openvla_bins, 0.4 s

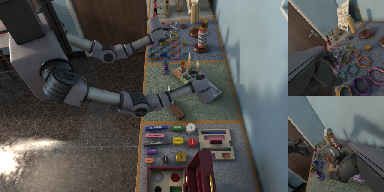R 244 -120 1277, -58 -19 79, 72 -59 38, 30, tips 15 24 124, 22 70 126, 5 69 125, -11 40 66, -27 38 59. L 101 -381 1524, 12 56 82, -4 83 -56, 39, tips 15 -20 124, 23 -74 126, 5 -73 125, -13 -73 122, -34 -74 110. Base. Camera 1083, -11 -63 -77

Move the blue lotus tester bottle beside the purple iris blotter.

128 128 128 128 128 128 81 128 128 128 128 128 128 128 128 128 128 128 128 128 128 128 128 128 128 128 128 128 102 128 128 128 128 128 128 128 128 128 128 128 128 128 128 128 100 99 104
